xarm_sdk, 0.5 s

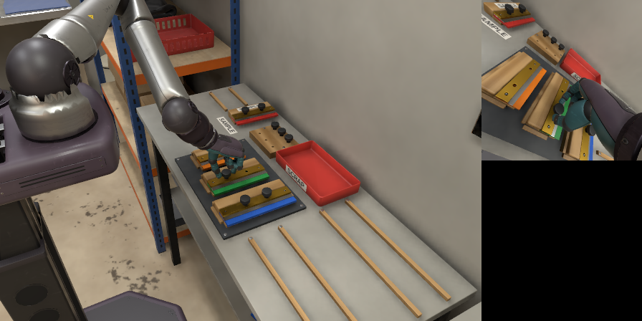R 406 -6 905, 0 0 -100, 100 0 0, 15, tips 16 26 125, 15 66 125, 6 45 69, -10 41 62, -22 41 56. Base. Camera 76 -731 1552, 36 71 -61, 89 -46 0
arm.set_servo_cartesian([406.4, -6.2, 904.8, 180.0, 0.0, 90.1])
arm.set_gripper_position(131)
arm.move_thumb(15.8, 25.7, 124.8)
arm.move_index(14.9, 66.1, 125.4)
arm.move_middle(6.2, 44.8, 69.0)
arm.move_ring(-9.6, 41.2, 62.5)
arm.move_little(-21.8, 40.7, 55.9)
base.move(0.0, 0.0, 0.0)

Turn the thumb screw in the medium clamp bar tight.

arm.set_servo_cartesian([406.5, -6.4, 904.4, 180.0, 0.0, 90.1])
arm.set_gripper_position(35)
arm.move_thumb(-1.2, 34.3, 124.0)
arm.move_index(30.7, 59.1, 124.5)
arm.move_middle(6.1, 44.7, 68.2)
arm.move_ring(-9.7, 41.2, 62.6)
arm.move_little(-21.6, 40.7, 56.0)
